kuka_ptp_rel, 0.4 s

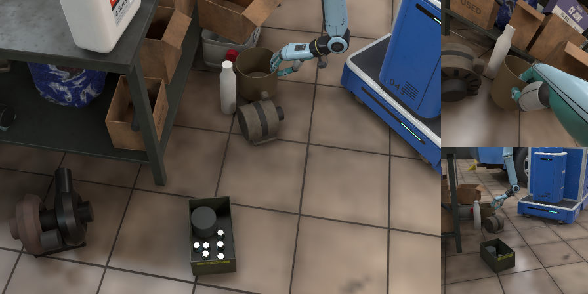R joints 59 65 69 59 -13 -64 5, 554 -374 124, 25 -11 -96, 60 -76 24, 0, tips 25 75 133, 25 86 151, 5 87 152, -15 94 146, -36 91 131. Camera 1464 654 1604, -29 -49 -82, -83 56 -4

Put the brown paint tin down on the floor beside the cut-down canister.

PTP_REL {A1 -0.13, A2 4.40, A3 -1.48, A4 -3.51, A5 0.22, A6 0.40, A7 -0.29}
